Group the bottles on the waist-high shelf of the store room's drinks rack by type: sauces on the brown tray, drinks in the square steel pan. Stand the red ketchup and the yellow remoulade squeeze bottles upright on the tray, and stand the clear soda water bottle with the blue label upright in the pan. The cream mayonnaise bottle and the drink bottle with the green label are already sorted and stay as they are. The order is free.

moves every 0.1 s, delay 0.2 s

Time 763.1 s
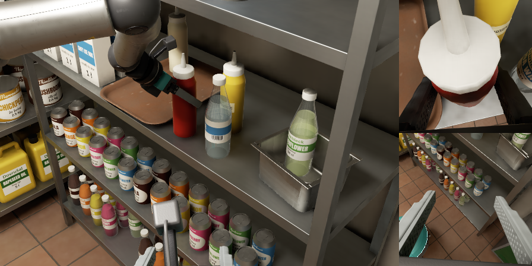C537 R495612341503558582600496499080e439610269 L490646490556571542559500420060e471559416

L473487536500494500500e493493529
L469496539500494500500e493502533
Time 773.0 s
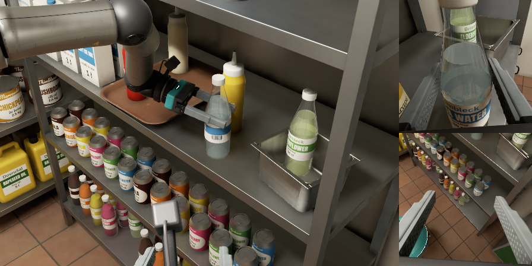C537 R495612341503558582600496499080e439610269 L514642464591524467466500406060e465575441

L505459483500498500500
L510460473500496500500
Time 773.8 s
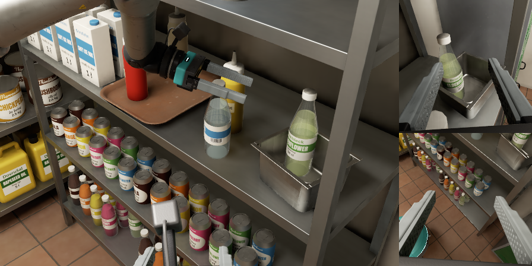C537 R495612341503558582600496499080e439610269 L523615443594524476475500403061e468547416

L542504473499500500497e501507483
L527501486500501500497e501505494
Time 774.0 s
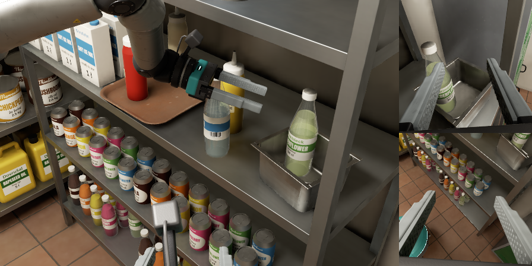C537 R495612341503558582600496499080e439610269 L532615433594525478477500403057e469549403

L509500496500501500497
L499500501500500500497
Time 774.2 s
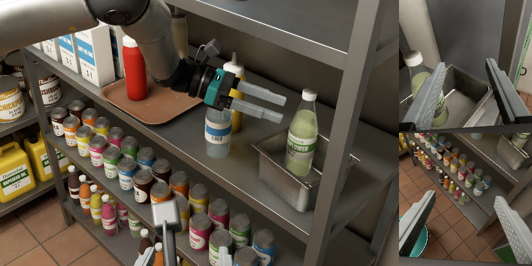C537 R495612341503558582600496499080e439610269 L541616428594524477476500403052e469550401

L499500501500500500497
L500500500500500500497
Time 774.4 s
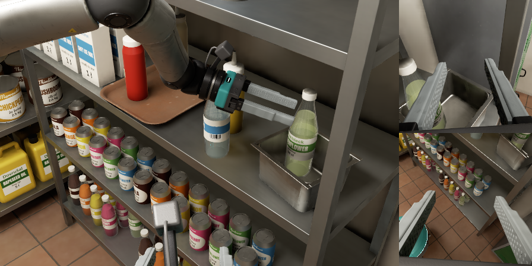C537 R495612341503558582600496499080e439610269 L542616428594525477476500403051e469550401

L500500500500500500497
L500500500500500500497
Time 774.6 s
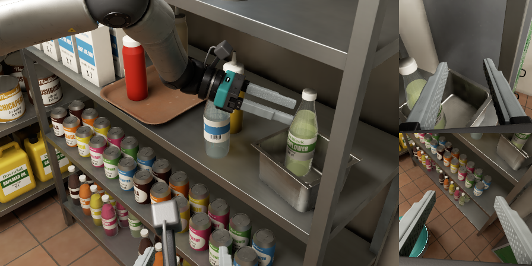C537 R495612341503558582600496499080e439610269 L542616428594525477476500403046e469550401

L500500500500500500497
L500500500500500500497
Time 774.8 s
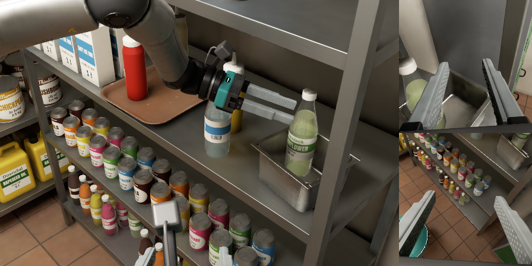C537 R495612341503558582600496499080e439610269 L542616428594525477476500403043e469550401

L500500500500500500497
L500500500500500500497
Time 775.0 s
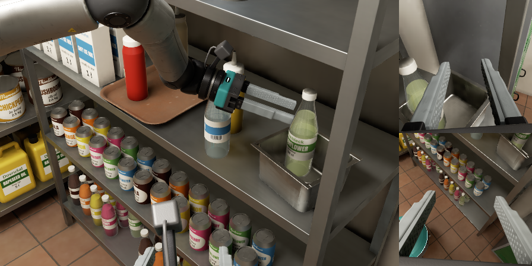C537 R495612341503558582600496499080e439610269 L542616428594525477476500403040e469550401

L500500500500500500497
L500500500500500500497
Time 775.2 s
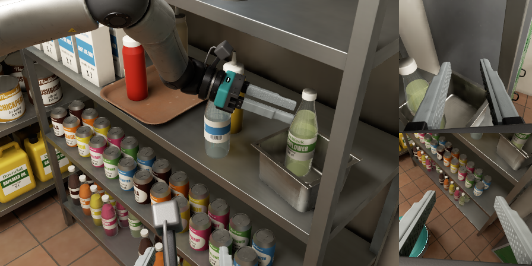C537 R495612341503558582600496499080e439610269 L542616428594525477476500403039e469550401

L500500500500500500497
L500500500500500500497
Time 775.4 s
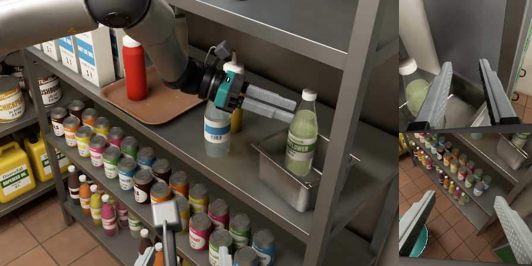C537 R495612341503558582600496499080e439610269 L542616428594525477476500403036e469550401

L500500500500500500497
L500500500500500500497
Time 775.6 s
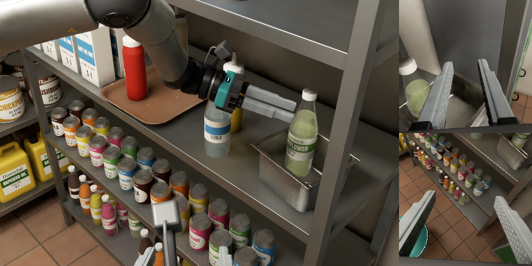C537 R495612341503558582600496499080e439610269 L542616428594525477476500403033e469550401

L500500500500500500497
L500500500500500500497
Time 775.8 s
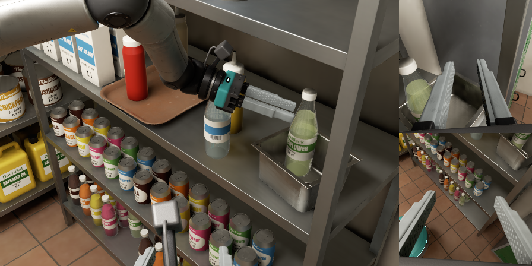C537 R495612341503558582600496499080e439610269 L542616428594525477476500403028e469550401

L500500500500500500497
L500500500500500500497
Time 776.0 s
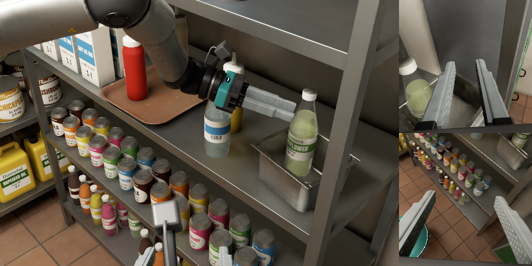C537 R495612341503558582600496499080e439610269 L542616428594525477476500403025e469550401

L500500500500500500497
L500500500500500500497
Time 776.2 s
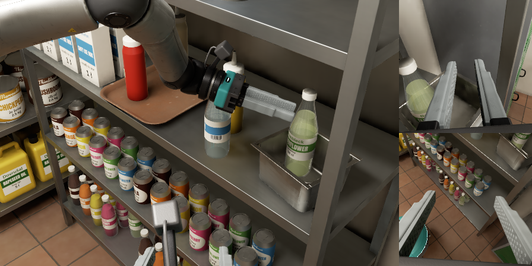C537 R495612341503558582600496499080e439610269 L542616428594525477476500403022e469550401

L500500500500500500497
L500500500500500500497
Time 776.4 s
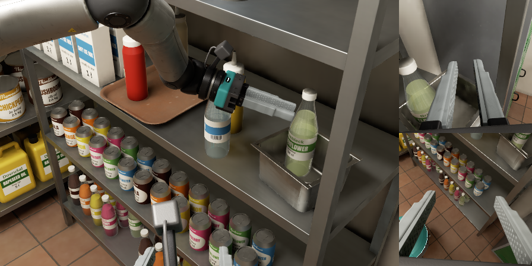C537 R495612341503558582600496499080e439610269 L542616428594525477476500403021e469550401

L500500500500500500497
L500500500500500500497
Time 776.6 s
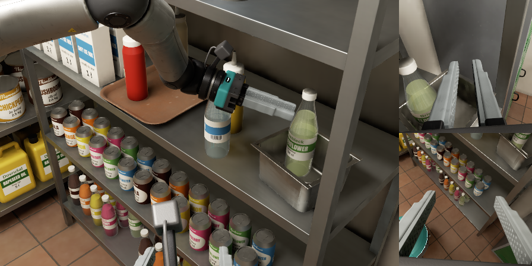C537 R495612341503558582600496499080e439610269 L542616428594525477476500403018e469550401

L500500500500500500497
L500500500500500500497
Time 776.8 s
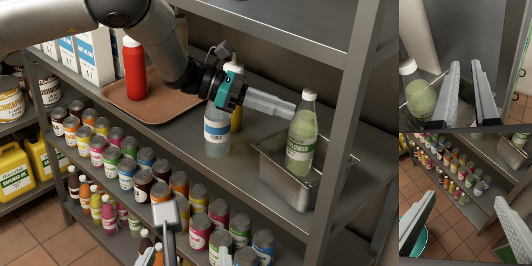C537 R495612341503558582600496499080e439610269 L542616428594525477476500403013e469550401

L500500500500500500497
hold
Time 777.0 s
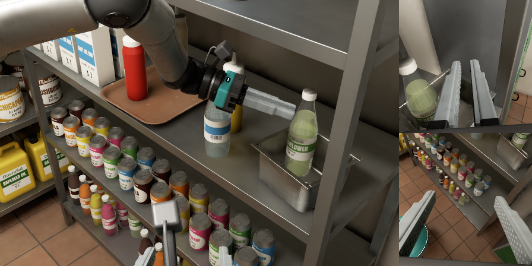C537 R495612341503558582600496499080e439610269 L542616428594525477476500403010e469550401

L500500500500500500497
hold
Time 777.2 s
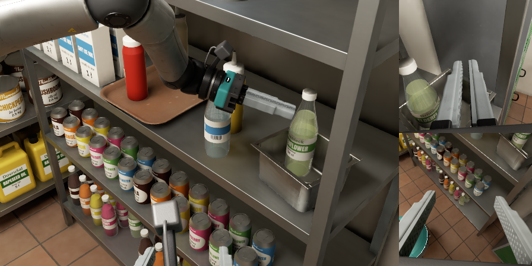C537 R495612341503558582600496499080e439610269 L542616428594525477476500403008e469550401

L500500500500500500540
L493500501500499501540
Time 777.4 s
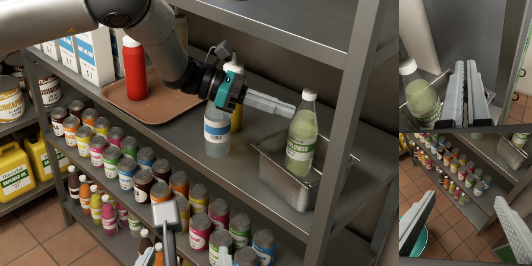C537 R495612341503558582600496499080e439610269 L542616428594525477476500403000e469550401

L482501501501498503540
L468503503502498505540
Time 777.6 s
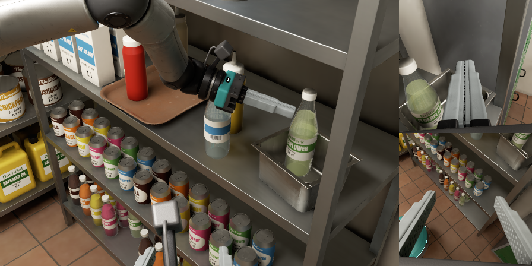C537 R495612341503558582600496499080e439610269 L541616428594525477476500403008e469550401

L456506506502497507540e495489494
L450509512502495509540e495488498
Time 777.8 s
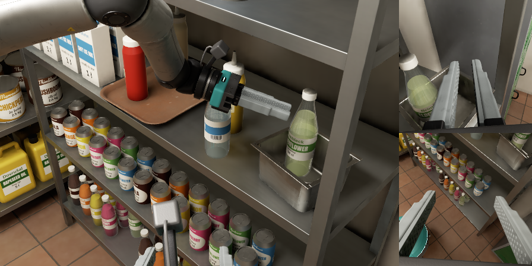C537 R495612341503558582600496499080e439610269 L538616428594527478478500403021e469549400

L448511516503495510540e497493501
L448514520504495511500e499497505
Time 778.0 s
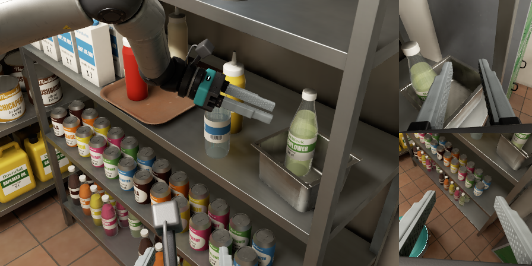C537 R495612341503558582600496499080e439610269 L526618430593533482481500402044e467545398

L449516524504495513500
L453518530503495513500
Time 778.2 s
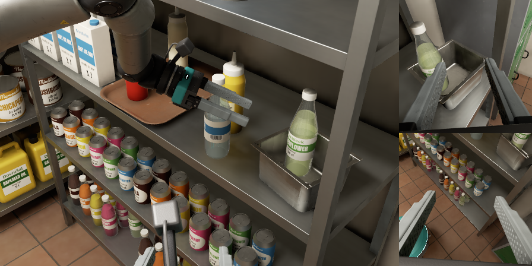C537 R495612341503558582600496499080e439610269 L515620433590540486484501401062e467545399

L457520534503495512500
L467521538501497505500e509520540
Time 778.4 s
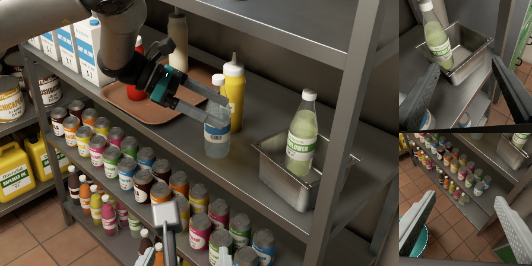C537 R495612341503558582600496499080e439610269 L504624438586549491488502401079e467546401

L477521540499500496500e508531559
L487520540497503489500e503539566
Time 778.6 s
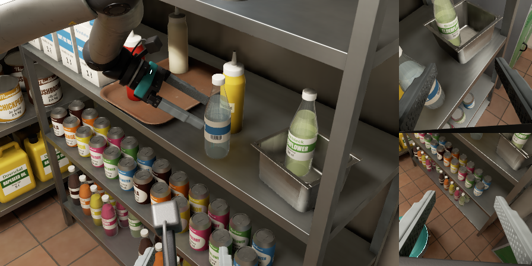C537 R495612341503558582600496499080e439610269 L495628445583556495492503400079e469549409

L497517535496505485500e495541562
L503512528496505483500
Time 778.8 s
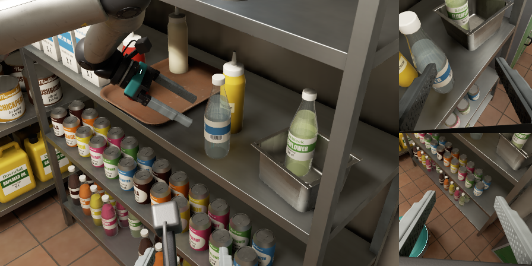C537 R495612341503558582600496499080e439610269 L491633454586551493491502400079e470558423

L506509522497504484500
L505506517498503488500
